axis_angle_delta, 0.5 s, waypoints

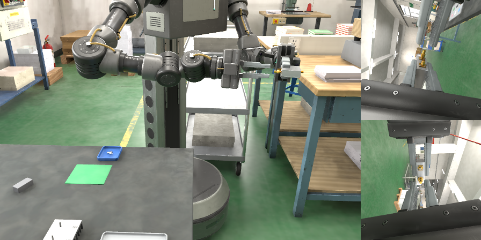R 613 -232 236, 84 53 0, -11 17 98, 16. L 649 -187 236, 54 -84 0, 0 0 -100, 19. Camera 1082 -988 468, -67 62 -41, 68 74 0

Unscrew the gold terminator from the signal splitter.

right position: 2.1 1.3 0.0; rotation: -0.74 -0.67 0.06 0.1
left position: 0.0 0.0 0.1; rotation: 0.69 -0.72 0.09 0.5; gripper: 0.0
